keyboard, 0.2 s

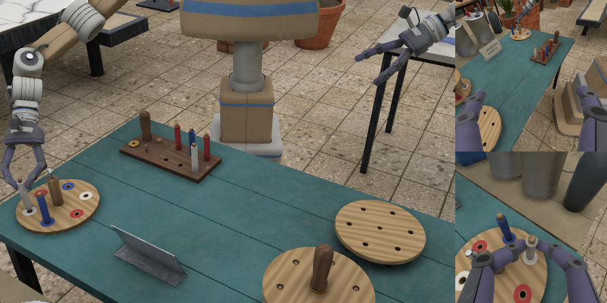R -483 680 858, 7 65 -76, -100 0 -9, 10, tips 0 -13 145, 0 14 146. L 338 457 1018, -82 56 -6, -4 5 100, 126, tips 0 75 146, 0 -74 147. Base. Camera 776, 0 57 82, 100 0 0

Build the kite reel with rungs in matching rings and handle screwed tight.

R> d1 f6 s1 x10
